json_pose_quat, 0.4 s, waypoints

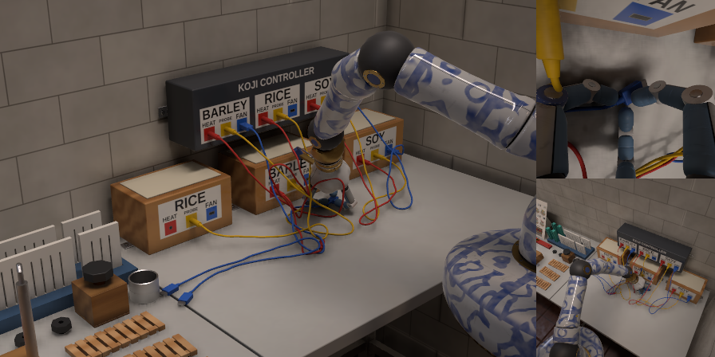R 659 -70 806, 32 -42 -85, -45 -86 25, 17, tips 0 -18 130, 14 8 130, -14 8 130. Base. Camera -499 1107 1548, 70 -60 -38, -65 -76 -1
{"arm": {"position": [0.659, -0.070, 0.806], "rotation": [0.177, 0.942, -0.198, 0.206], "gripper": 0.017, "thumb": [0.000, -0.018, 0.130], "index": [0.014, 0.008, 0.130], "middle": [-0.014, 0.008, 0.130]}, "base": [0.000, 0.000, 0.000]}

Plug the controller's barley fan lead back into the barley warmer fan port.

{"arm": {"position": [0.654, -0.072, 0.798], "rotation": [0.190, 0.934, -0.231, 0.196], "gripper": 0.008, "thumb": [0.000, -0.014, 0.130], "index": [0.009, 0.005, 0.129], "middle": [-0.009, 0.006, 0.129]}}
